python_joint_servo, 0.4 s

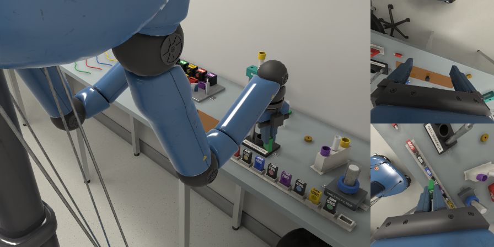R joints 6 15 105 0 -111 116, 532 -264 163, 15 -1 -99, 84 -53 13, 11. L joints -13 11 108 0 -110 13, 502 115 153, 15 -3 -99, 0 100 -3, 94. Torso joints 788. Base. Camera -339 -599 824, 67 49 -56, 60 -80 0
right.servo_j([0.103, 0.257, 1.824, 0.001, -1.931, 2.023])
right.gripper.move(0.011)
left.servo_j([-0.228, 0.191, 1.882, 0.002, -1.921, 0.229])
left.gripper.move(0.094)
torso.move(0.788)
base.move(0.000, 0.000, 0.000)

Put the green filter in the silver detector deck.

right.servo_j([0.101, 0.258, 1.823, -0.001, -1.932, 2.024])
right.gripper.move(0.000)
left.servo_j([-0.225, 0.191, 1.882, 0.004, -1.921, 0.227])
base.move(0.028, 0.030, 0.034)
